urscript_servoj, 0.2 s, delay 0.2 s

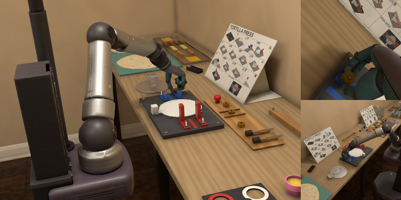R joints -72 43 -28 75 -10 39 52, 474 485 46, -2 0 -100, 98 18 -2, 19, tips 13 30 124, 24 64 125, 6 64 124, -10 40 61, -21 39 56. Torso joints 581. Base. Camera -16 -1067 682, 21 90 -39, 96 -26 -7
servoj([-1.2623, 0.7483, -0.4845, 1.3049, -0.1693, 0.6884, 0.9018])
rq_move(205)
set_thumb([0.013, 0.030, 0.124])
set_index([0.024, 0.064, 0.125])
set_middle([0.006, 0.064, 0.124])
set_ring([-0.010, 0.040, 0.061])
set_little([-0.021, 0.039, 0.056])
set_torso([0.581])
set_base([0.000, 0.000, 0.0000])

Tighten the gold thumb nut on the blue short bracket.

servoj([-1.2981, 1.0650, -0.7025, 0.7970, -0.0406, 1.4487, 1.6436])
rq_move(245)
set_thumb([0.018, 0.054, 0.115])
set_index([0.022, 0.052, 0.121])
set_middle([0.006, 0.053, 0.120])
set_ring([-0.010, 0.041, 0.057])
set_little([-0.021, 0.041, 0.052])
set_base([0.000, 0.000, -0.0002])
